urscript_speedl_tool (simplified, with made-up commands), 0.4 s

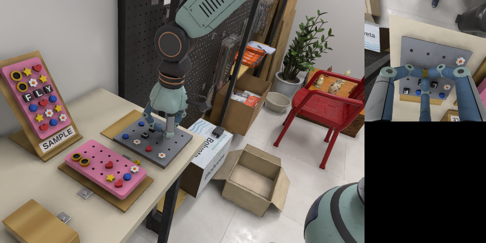R 16 436 518, 0 100 0, -74 0 -67, 12, tips 0 -14 133, 12 7 133, -12 7 133. Base. Camera 464, 9 60 79, 99 -15 0

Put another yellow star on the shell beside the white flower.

speedl(in_tool([0.048, 0.145, -0.079, 0.00, 0.00, 0.00]), a=5)
rq_move(255)
set_thumb([0.000, 0.000, 0.000])
set_index([0.000, 0.000, 0.000])
set_middle([0.002, -0.002, 0.000])
set_base([0.000, 0.000, 0.000])
